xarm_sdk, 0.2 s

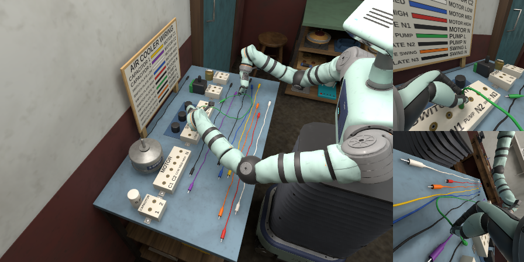R 506 -283 801, 27 7 -96, -30 96 -1, 0, tips 13 34 105, 14 42 105, 6 37 53. L 648 -57 829, -20 -70 -68, -96 29 -1, 0, tips 16 -32 105, 14 -45 106, 5 -38 52. Base. Camera 362 707 1581, 25 -63 -74, -94 -35 -2
right.set_servo_cartesian([505.8, -282.8, 800.6, -179.4, 16.0, -162.6])
right.set_gripper_position(0)
right.move_thumb(12.5, 34.2, 104.8)
right.move_index(14.1, 41.8, 105.1)
right.move_middle(5.7, 37.4, 52.8)
left.set_servo_cartesian([648.0, -57.2, 828.8, -179.1, -47.1, -107.3])
left.set_gripper_position(0)
left.move_thumb(15.6, -32.2, 105.4)
left.move_index(14.1, -45.0, 106.0)
left.move_middle(5.2, -37.8, 52.3)
base.move(0.0, 0.0, 0.0)

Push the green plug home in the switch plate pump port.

right.set_servo_cartesian([476.0, -279.7, 800.0, -180.1, 16.0, -169.3])
right.move_thumb(13.8, 48.5, 99.5)
right.move_index(16.9, 28.2, 99.0)
right.move_middle(5.7, 37.0, 53.0)
left.set_servo_cartesian([646.7, -56.4, 815.2, -180.2, -46.3, -106.6])
left.move_thumb(13.7, -47.0, 100.2)
left.move_index(15.5, -31.8, 101.2)
base.move(0.0, 0.1, 0.0)
